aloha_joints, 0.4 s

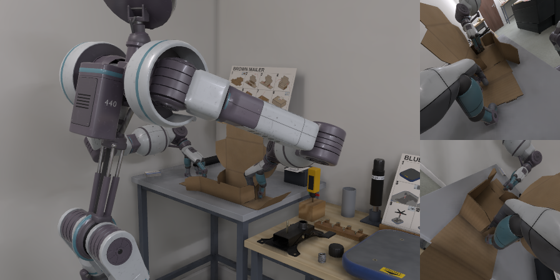R joints 79 34 -89 90 88 -42 -50, 670 14 23, 19 1 -98, -7 100 0, 0, tips 20 45 153, 27 62 153, 6 63 152. L joints 41 41 -18 73 89 -86 -84, 655 382 12, 2 -14 -99, -8 99 -14, 37, tips 22 -18 140, 23 -96 141, 9 -54 93. Torso joints 531. Base. Camera -732 -1121 637, 69 70 -21, 71 -70 0
[0.713, 0.718, -0.310, 1.276, 1.557, -1.507, -1.472, 0.31, 0.022, -0.018, 0.140, 0.023, -0.096, 0.141, 0.009, -0.054, 0.093, 1.371, 0.589, -1.547, 1.564, 1.532, -0.739, -0.873, 0.00, 0.020, 0.045, 0.153, 0.027, 0.062, 0.153, 0.006, 0.063, 0.152, 0.531, 0.000, 0.000, 0.000]

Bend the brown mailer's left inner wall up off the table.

[0.727, 0.723, -0.318, 1.287, 1.583, -1.511, -1.452, 0.19, 0.024, -0.021, 0.140, 0.023, -0.096, 0.141, 0.009, -0.054, 0.093, 1.355, 0.577, -1.553, 1.531, 1.540, -0.736, -0.902, 0.00, 0.025, 0.072, 0.143, 0.028, 0.048, 0.147, 0.006, 0.058, 0.150, 0.529, 0.000, 0.000, 0.000]
